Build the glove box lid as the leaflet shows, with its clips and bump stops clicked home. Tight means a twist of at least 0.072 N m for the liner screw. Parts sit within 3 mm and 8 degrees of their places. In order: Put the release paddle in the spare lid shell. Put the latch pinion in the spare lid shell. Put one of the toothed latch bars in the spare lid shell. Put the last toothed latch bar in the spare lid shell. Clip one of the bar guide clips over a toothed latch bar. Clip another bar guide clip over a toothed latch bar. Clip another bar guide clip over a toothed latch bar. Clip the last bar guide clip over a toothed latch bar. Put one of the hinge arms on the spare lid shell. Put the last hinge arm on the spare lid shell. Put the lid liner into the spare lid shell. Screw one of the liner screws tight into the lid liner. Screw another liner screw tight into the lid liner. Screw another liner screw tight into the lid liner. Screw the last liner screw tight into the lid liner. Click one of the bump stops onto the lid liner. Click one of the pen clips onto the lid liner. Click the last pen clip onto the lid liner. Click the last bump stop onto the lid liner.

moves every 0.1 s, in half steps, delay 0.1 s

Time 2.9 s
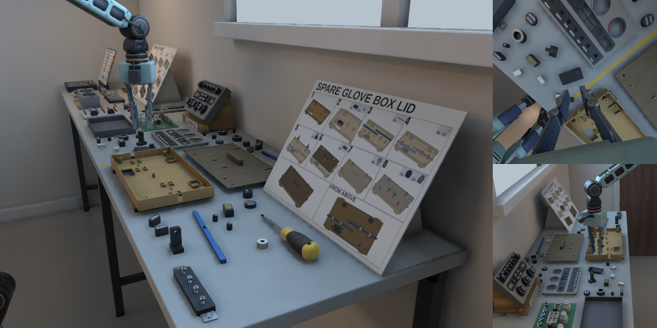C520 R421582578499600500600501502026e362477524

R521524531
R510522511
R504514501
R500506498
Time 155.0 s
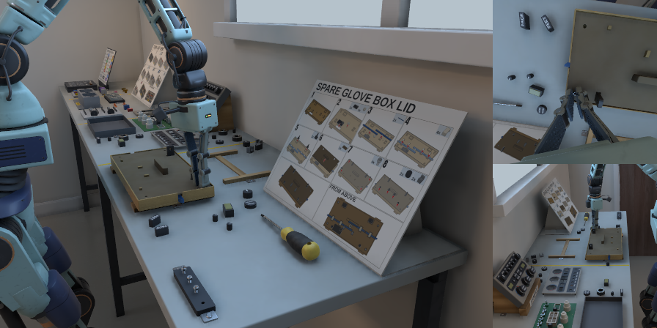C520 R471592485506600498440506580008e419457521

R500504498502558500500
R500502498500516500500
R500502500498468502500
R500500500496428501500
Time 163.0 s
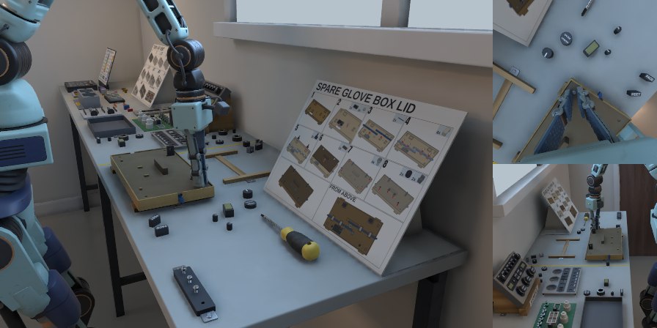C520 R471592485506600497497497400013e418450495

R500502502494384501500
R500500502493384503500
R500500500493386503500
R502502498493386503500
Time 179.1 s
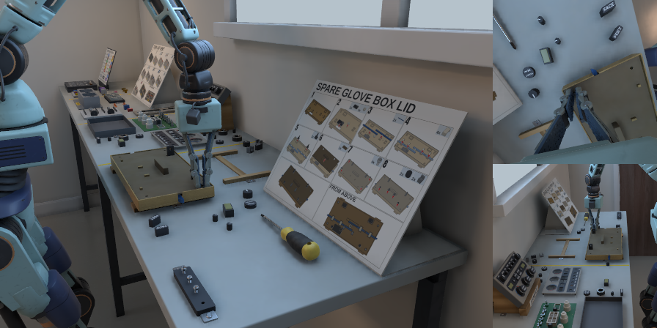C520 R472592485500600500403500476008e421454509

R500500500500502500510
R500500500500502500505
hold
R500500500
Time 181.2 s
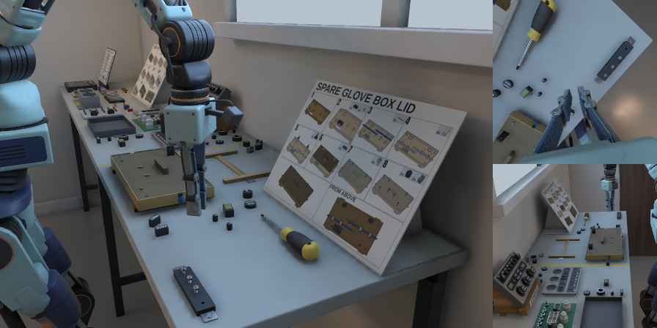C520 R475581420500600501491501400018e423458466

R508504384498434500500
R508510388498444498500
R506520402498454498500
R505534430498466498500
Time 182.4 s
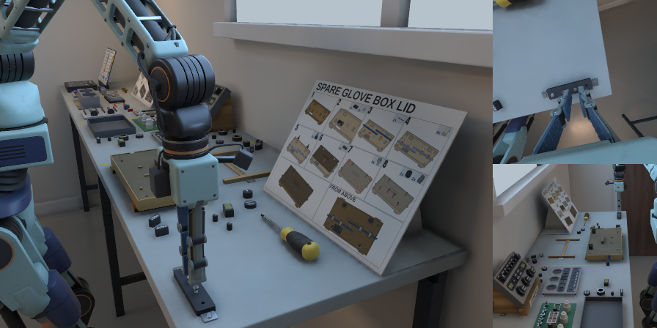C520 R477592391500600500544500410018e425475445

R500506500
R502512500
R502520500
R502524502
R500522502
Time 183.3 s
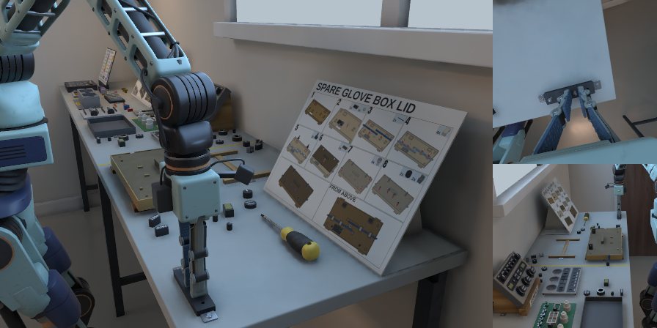C520 R477598391500600500544500410018e427478444

hold
R500500500500500498482
hold
R500500500500500500500
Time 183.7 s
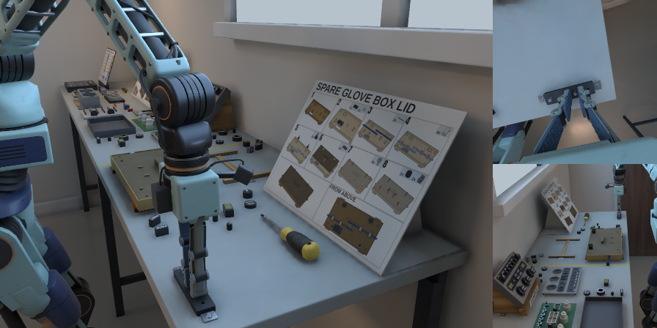C520 R477598391501600500544500410009e426478443

hold
hold
hold
hold
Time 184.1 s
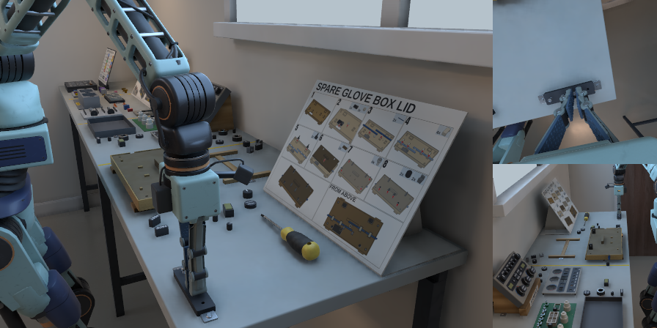C520 R477598391500600500544500410008e427478444

hold
R500490500
R500478500
R500460502500496500500
R499446508500490500500
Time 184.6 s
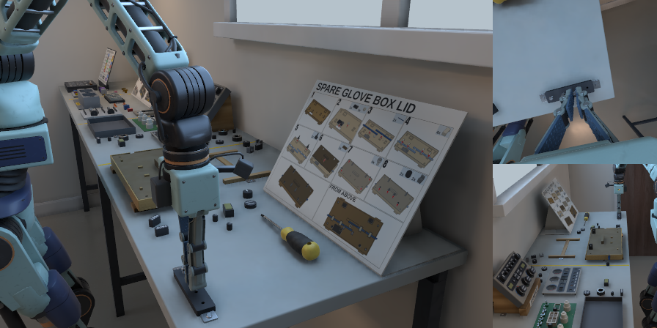C520 R477593391500600500545500411008e425476445

R493434531500478500500
R484434560500468500500
R478454588500458502500
R473478607502452502500
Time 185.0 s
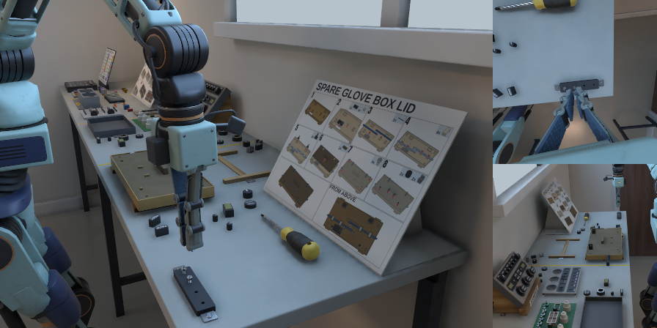C520 R474580403501600499564499423008e419462452

R472494615502446502500
R471498619500442500500
R469500617500440500500
R469500617502438502500
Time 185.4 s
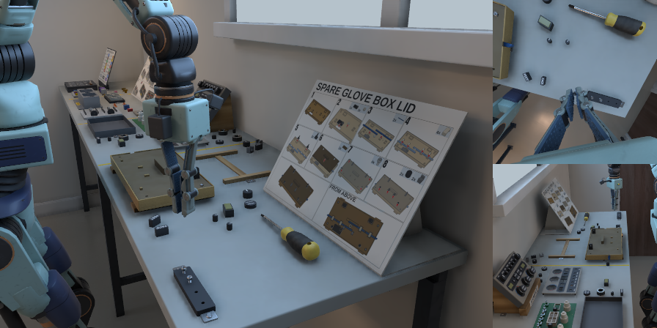C520 R468579429501600499591499458008e411451463

R471500617502436502500
R471500617502434500500
R469502619502432500500
R469500619500430502500
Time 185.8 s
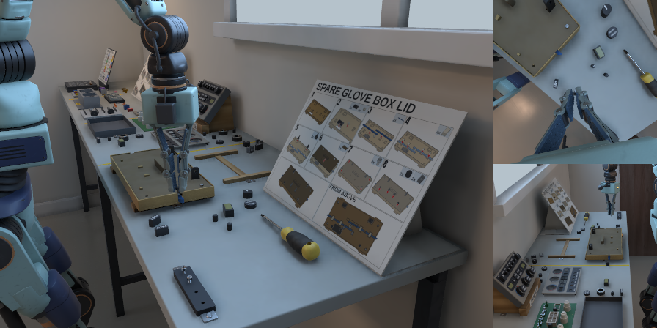C520 R462580455501600500600499507008e405444471

R471500619500428502500
R471500617502430500500
R471500619502430500500
R471500617502430500500
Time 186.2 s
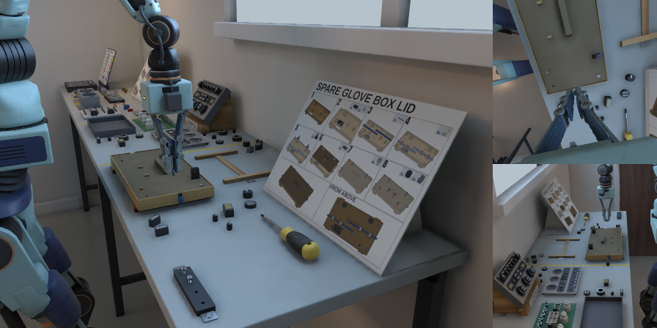C520 R456579481500600499582500557008e401441480

R471500619502430502500
R471500617502434502500
R471502619502434500500
R469502619502434500500
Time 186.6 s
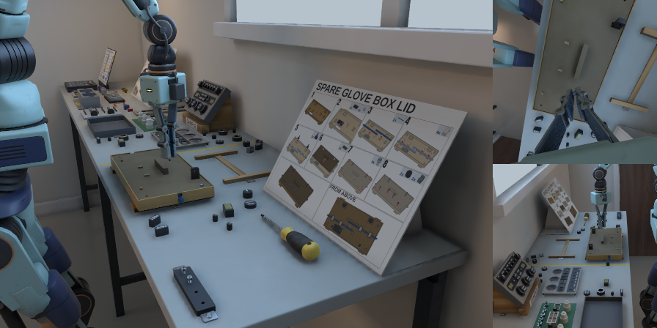C520 R450580507500600499542501591008e400440487

R469500619502438500500
R471500619502442500500
R471500619500444500500
R472502615500448500500
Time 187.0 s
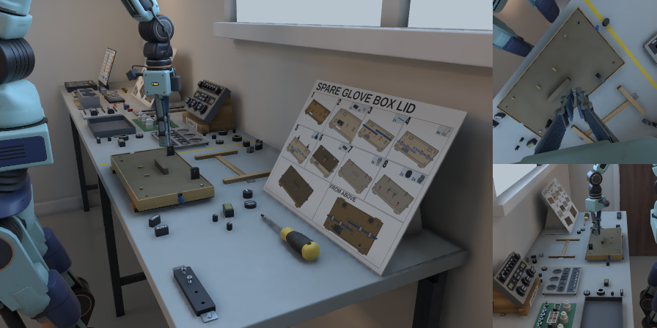C520 R443580533500600499497501600008e404441495

R472508609502456500500e529518545
R476514597502464502500e531522545
R483528568502472502500
R489538541502482500500
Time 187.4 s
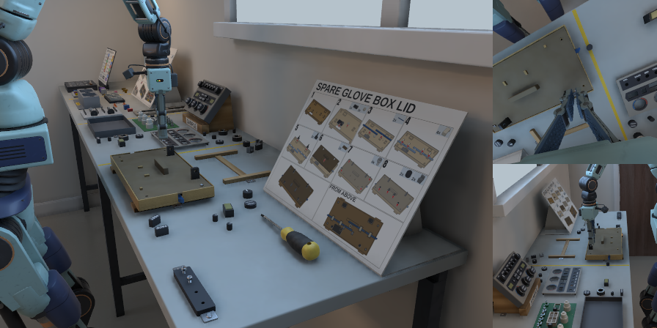C520 R438583554499600498468501595008e411447505

R497534518502492498500
R499524506
R500512500
hold
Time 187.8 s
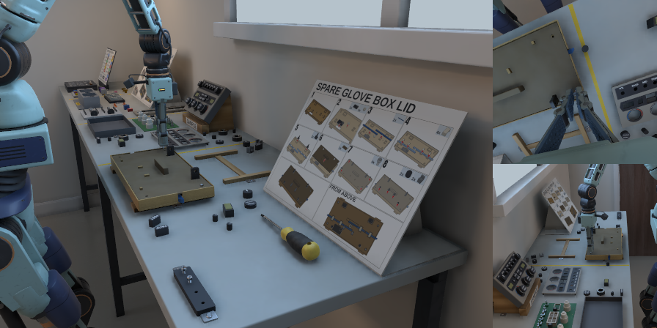C520 R438589557500600499465501594008e415449508

R500500498
hold
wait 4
R502502500498500500500
R504504501496500501500
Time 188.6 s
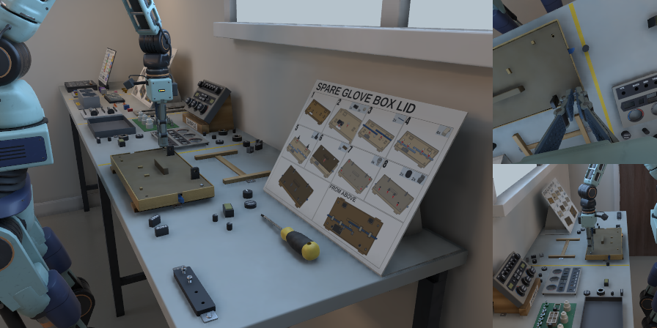C520 R438589556500600499465501594008e415450508

R504504503494500501500
R504504503
R502506500
R500508498
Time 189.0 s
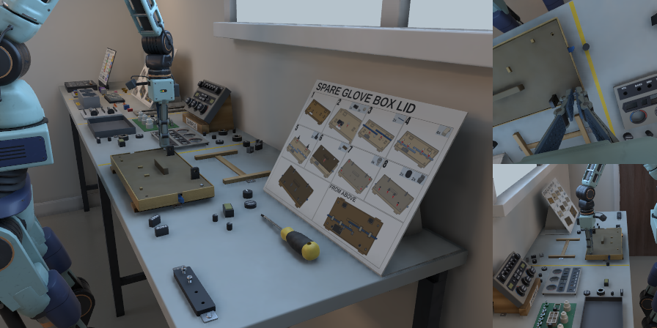C520 R439590557500600496465504594008e416451510

R500508500
R500508502
R500510500
R500508500
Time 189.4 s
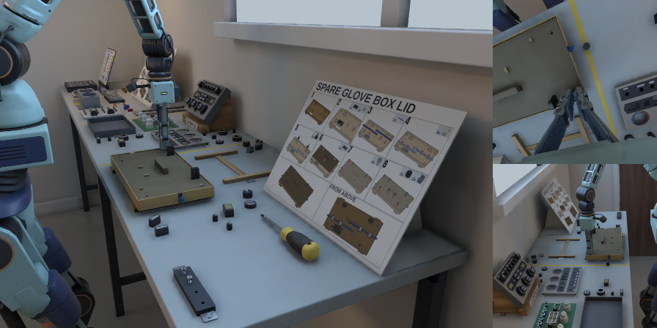C520 R439592557500600496465504594008e417452511

hold
R500500500
hold
hold
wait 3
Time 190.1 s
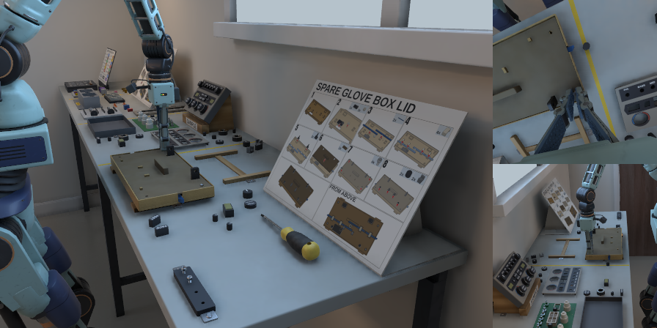C520 R438592557500600496465503594008e417452511

R500500498504538499506
R501500496511578498500
R501500496508600499500
R500500498504612501500
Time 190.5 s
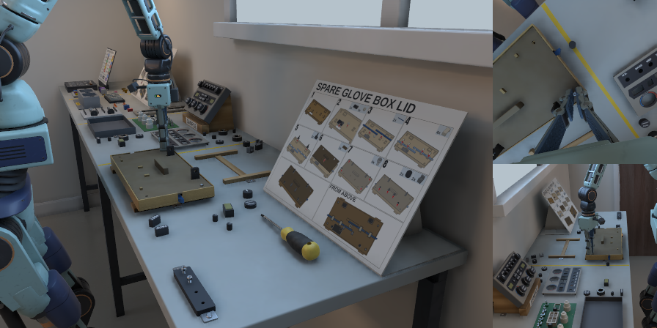C520 R438592557500600502512498599008e414450512

R500500498502618502500
R500500498502618502500
R500500498501618504500
R500500498503616505500
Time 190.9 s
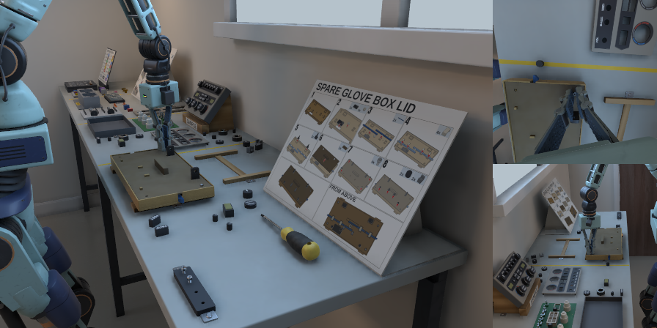C520 R438592557501600504585497553008e409448517

R500500498503616505500
R500500498503616507500
R500500498503616507500
R500500498501614506500
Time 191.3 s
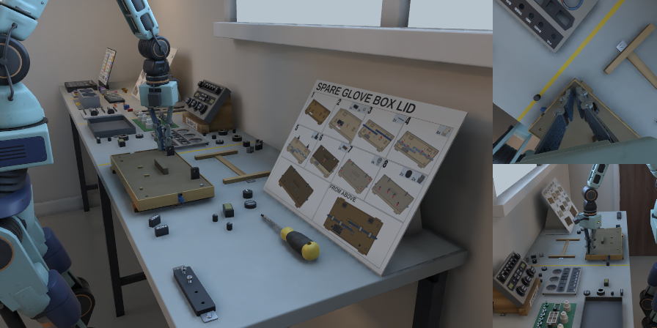C520 R438592556501600506595501467008e404447521

R500500498501616508500
R500500498501616508500
R500500498503616509500
R500500498501616508500
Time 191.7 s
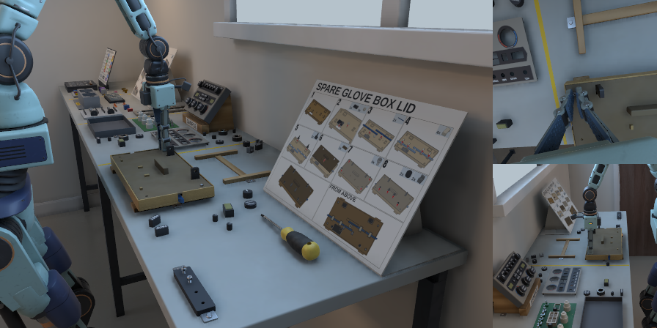C520 R438592556501600507535506407008e399447527

R500500498501616508500e470504534
R500500498501618506500
R500500498501616506500
R500500498501616508500
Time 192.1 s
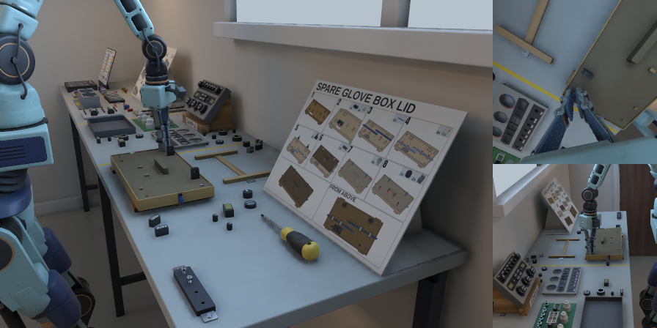C520 R438592556501600507450507414008e393448534

R500500498501616508500
R500500498501616508500
R500502498501616508500
R500502498501616508500
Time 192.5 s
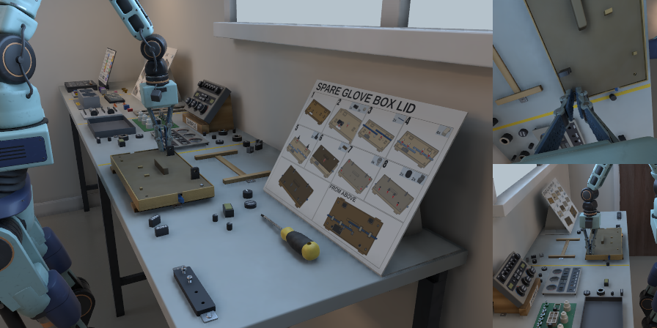C520 R438592556501600506401502485008e388450540

R500502498501604506500
R500502498501590504500
R500502498500554502500
hold
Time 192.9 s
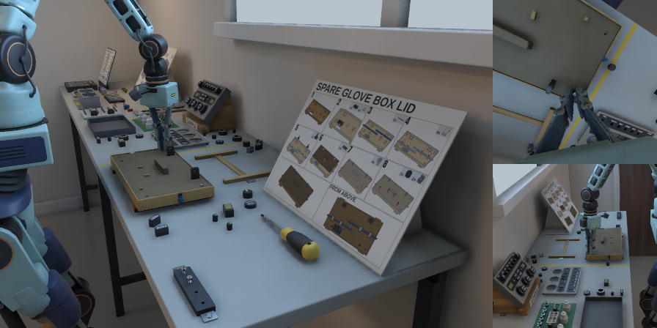C520 R438592556502600506411499546008e384452545

hold
hold
R500500498500498500510
R500498498500492500505
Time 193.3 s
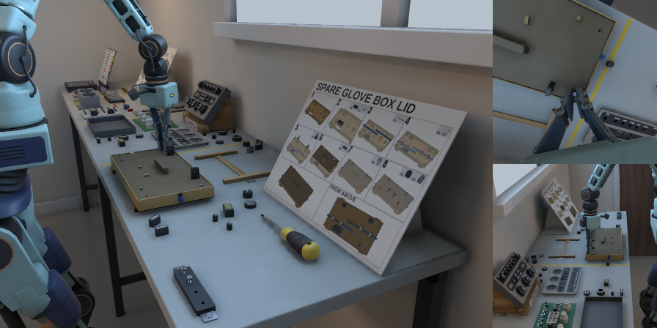C520 R438592556502600507412498548010e384452545

R500498498498460498500
R502498498497424493500
R500498500497398493500
R498500500499386494500
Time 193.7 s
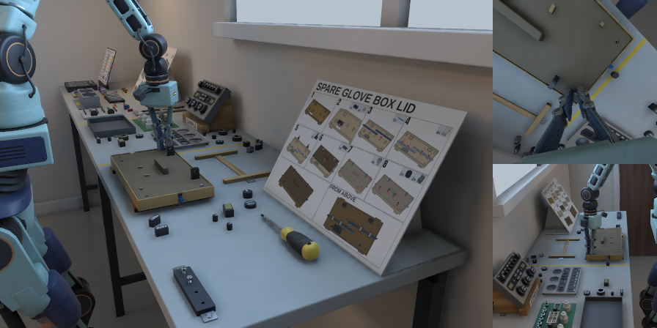C520 R438592556502600506400502500013e387450541

R500500500499384494500
R500498500499384492500
R500498502499384492500
R500500500499384492500
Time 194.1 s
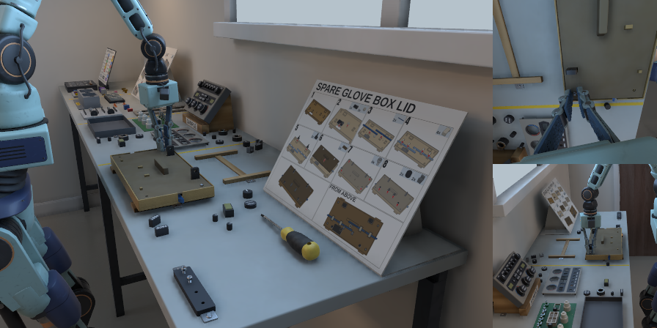C520 R438592556502600506437506423013e392448534

R500500500499386494500
R500500500497384493500
R500500500497382491500
R500500500499382492500e518496479
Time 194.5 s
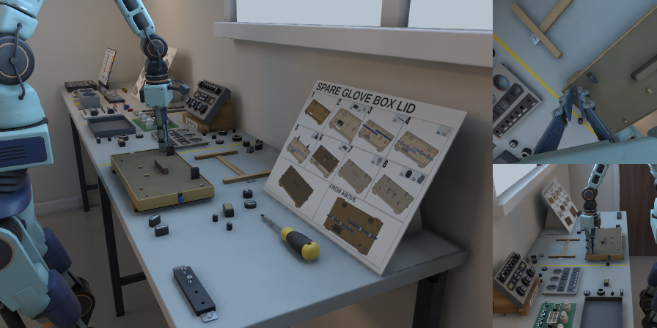C520 R438592556502600506520505402013e397447528

R500500500499384494500
R500500500499384494500
R500500500499384492500
R500500500499384492500
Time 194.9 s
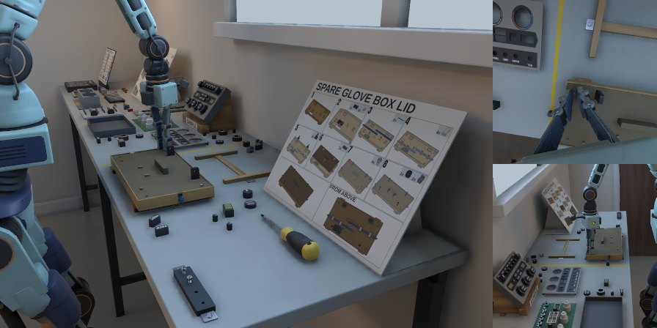C520 R438592556501600506589502454013e402447523

R500500500497386491500
R500500500497384491500
R500500500499384494500
R500500498499384494500
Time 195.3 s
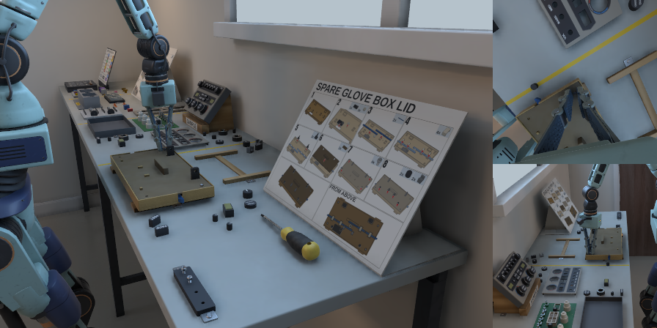C520 R438592556502600506592496539013e407447517

R500500500499384494500
R498500500499386492500
R500500500499384492500
R500500500499386492500
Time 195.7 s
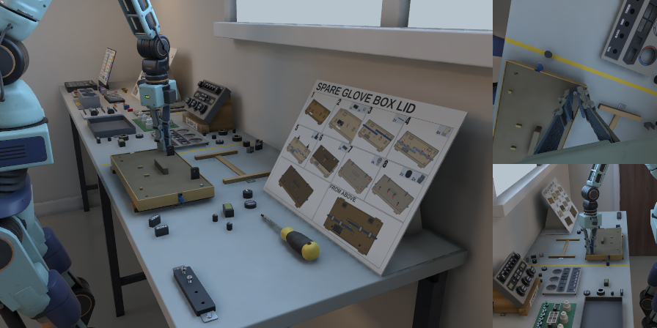C520 R438592556502600506528493596013e412448510

R500502500499396494500
R500502500499412494500
R502500500499446496500
hold
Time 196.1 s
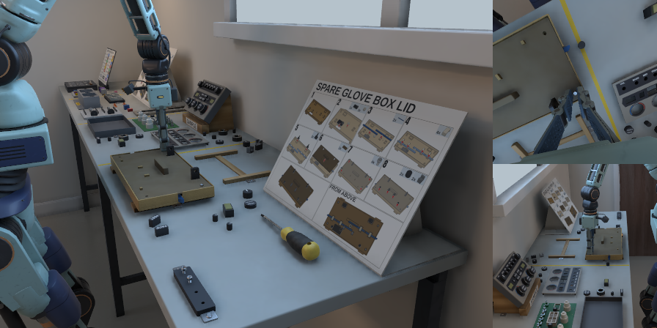C520 R439592556502600506465495594013e417450505

hold
hold
R500500500500500500494
hold
hold
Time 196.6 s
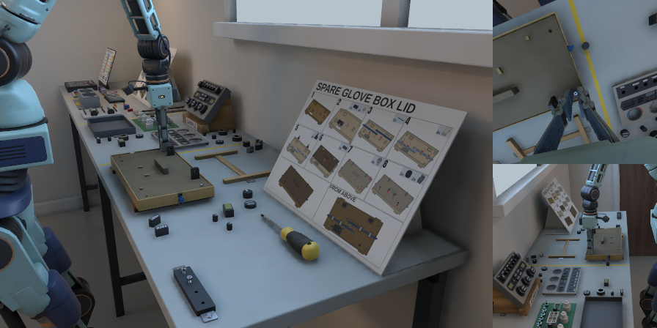C520 R438592556502600506464495593009e417450506

hold
R500500498500522502500
R500500498501558504497e483492520
R498502498501588506500
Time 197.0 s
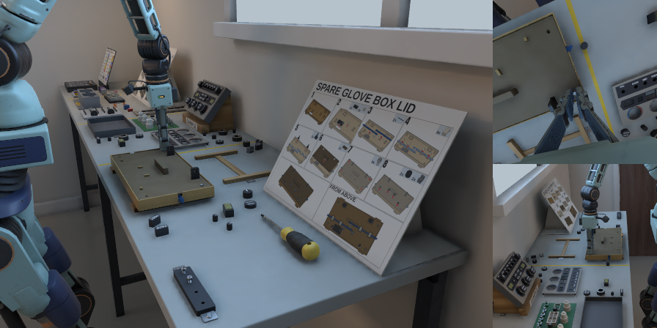C520 R438592556501600506476494597008e415450507

R498502498501606506500
R500502498501614508500
R500502498501618508500
R500502498501618508500
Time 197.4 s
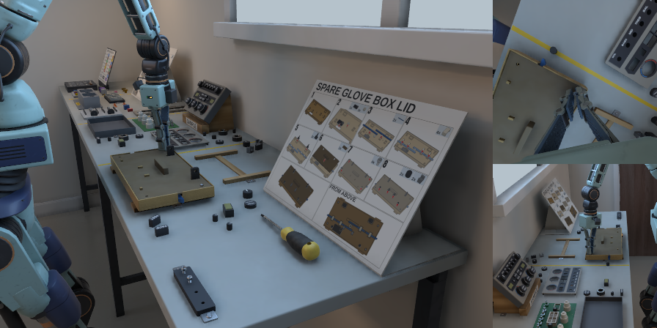C520 R438592556501600507553494584008e410448513

R500502498501618508500
R500502498501616508500
R500502498501616508500
R500502498501616508500
